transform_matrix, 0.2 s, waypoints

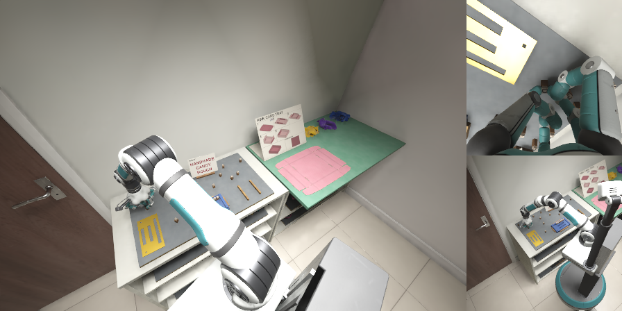R 672 86 44, 0 0 -100, 78 -62 0, 29, tips 0 28 100, 25 -8 109, 8 9 146, -16 22 108, -10 -5 146. Base. Camera 1 127 854, 51 -53 -67, -72 -69 0
matrix: 0.621 0.784 0.001 0.672 0.784 -0.621 0.000 0.086 0.001 0.001 -1.000 0.044; gripper: 0.029; thumb: 0.000 0.028 0.100; index: 0.025 -0.008 0.109; middle: 0.008 0.009 0.146; ring: -0.016 0.022 0.108; little: -0.010 -0.005 0.146
base: 0.000 0.000 0.000

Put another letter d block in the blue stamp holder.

matrix: 0.543 0.840 0.000 0.671 0.840 -0.543 -0.001 0.085 0.000 0.000 -1.000 0.066; gripper: 0.014; index: 0.026 -0.008 0.109; middle: 0.001 0.003 0.141; ring: -0.016 0.022 0.109; little: -0.002 0.000 0.140
